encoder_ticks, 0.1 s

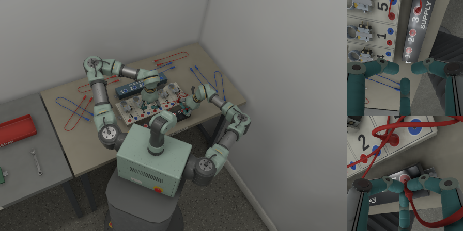R joints 83 21 -93 82 -106 76 -46, 551 -4 49, 0 36 -93, -12 -93 -36, 9, tips 0 -11 131, 12 5 132, -12 5 132. L joints 105 43 -94 127 -112 107 -40, 384 169 187, 0 0 -100, 0 -100 0, 23, tips 0 20 132, 17 -10 132, -17 -10 132. Torso joints 380. Base. Camera -560 -156 1540, 57 11 -81, 34 -93 11
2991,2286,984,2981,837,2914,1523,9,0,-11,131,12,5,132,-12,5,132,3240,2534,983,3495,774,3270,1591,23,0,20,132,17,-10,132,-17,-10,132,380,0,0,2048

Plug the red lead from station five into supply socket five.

2990,2285,985,2981,837,2913,1523,0,0,-8,129,3,2,127,-2,1,127,3239,2534,983,3495,774,3270,1590,23,0,20,133,17,-10,132,-17,-10,132,380,0,0,2048
